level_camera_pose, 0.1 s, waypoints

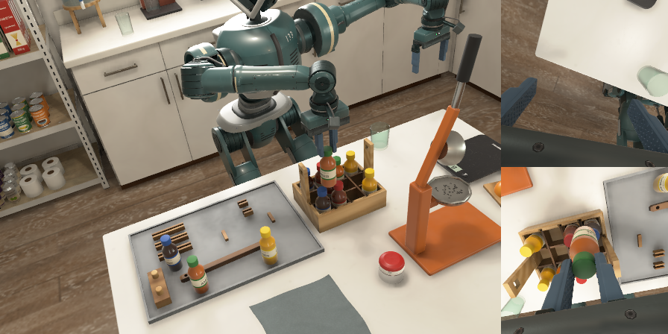R 91 705 953, 0 100 0, -93 0 -36, 26. L 479 722 1380, 0 100 0, -86 0 -51, 110. Base. Camera 1720, -9 61 79, 99 15 0
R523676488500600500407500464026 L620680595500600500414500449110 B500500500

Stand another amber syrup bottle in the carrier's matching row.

R536676500500600500407500464000
